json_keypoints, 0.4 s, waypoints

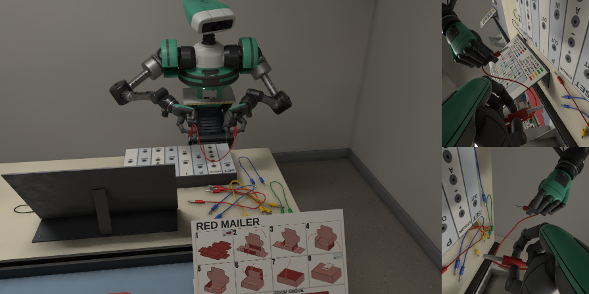R 599 -128 223, 84 11 -53, -12 99 2, 1, tips 17 34 106, 22 56 109, 6 45 63, -10 43 56, -22 41 51. L 601 48 217, 90 -4 -44, 5 100 0, 2, tips 18 -34 106, 18 -57 108, 6 -45 62, -10 -44 55, -22 -42 50. Base. Camera 2003 -190 924, -87 11 -48, 13 99 0
{"right": {"points": [498.0, -141.4, 287.6, 599.8, -138.5, 223.3, 597.2, -117.4, 223.7], "thumb": [17.3, 34.2, 106.0], "index": [21.7, 56.3, 108.5], "middle": [6.2, 44.6, 62.9], "ring": [-10.0, 42.9, 55.5], "little": [-21.8, 41.3, 50.8]}, "left": {"points": [493.9, 53.2, 269.9, 601.9, 59.4, 216.8, 600.9, 37.1, 216.8], "thumb": [18.2, -33.6, 106.5], "index": [18.4, -56.8, 108.2], "middle": [6.3, -45.2, 62.3], "ring": [-10.4, -43.6, 55.2], "little": [-22.1, -41.6, 50.4]}, "base": [0.0, 0.0, 0.000]}

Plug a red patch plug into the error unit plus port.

{"right": {"points": [509.9, -159.8, 249.1, 603.2, -153.3, 173.3, 600.0, -133.6, 173.7], "thumb": [18.3, 44.1, 101.0], "index": [20.8, 44.3, 100.7], "middle": [6.3, 44.6, 62.8], "ring": [-10.2, 42.7, 55.5], "little": [-21.4, 41.3, 50.8]}, "left": {"points": [495.7, 31.0, 199.4, 603.9, 32.8, 146.7, 602.5, 12.8, 146.8], "thumb": [18.9, -41.1, 103.0], "index": [19.8, -50.7, 105.1], "middle": [6.3, -44.3, 62.9], "ring": [-10.8, -43.0, 55.6], "little": [-21.8, -41.6, 51.0]}, "base": [0.2, -0.4, 0.001]}
